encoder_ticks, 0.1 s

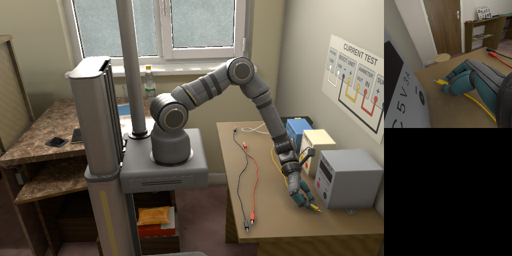R joints -19 60 -22 99 121 -49 33, 490 -187 12, 56 -56 -60, -73 -69 -4, 0, tips 13 30 104, 14 49 105, 5 37 59. Torso joints 572. Base. Camera 78 -905 693, 5 88 -47, 100 -7 -3
1836,2731,1797,3172,3421,1492,2426,0,13,30,104,14,49,105,5,37,59,572,0,0,2048

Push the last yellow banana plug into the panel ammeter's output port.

1834,2689,1794,3195,3420,1483,2406,0,14,42,100,16,36,100,5,37,56,572,0,0,2048
